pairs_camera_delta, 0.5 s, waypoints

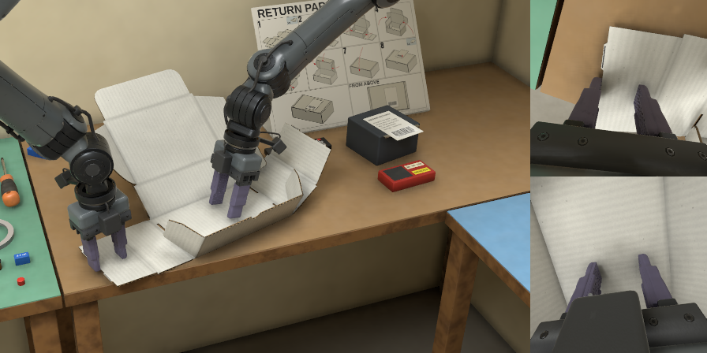R -78 56 1615, -23 90 36, -62 -42 66, 51. L -283 143 1460, 3 83 56, 78 -37 51, 43. Base. Camera 917, 2 -85 -53

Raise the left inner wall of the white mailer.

R: position x=+0 y=+7 z=+4 rotation rx=-0.1 ry=+0.0 rz=+0.5 grip=+1 | L: position x=+16 y=-37 z=-6 rotation rx=+0.6 ry=+1.3 rz=-0.3 grip=-1 | base forward=+0 left=+0 turn_left=+0.0
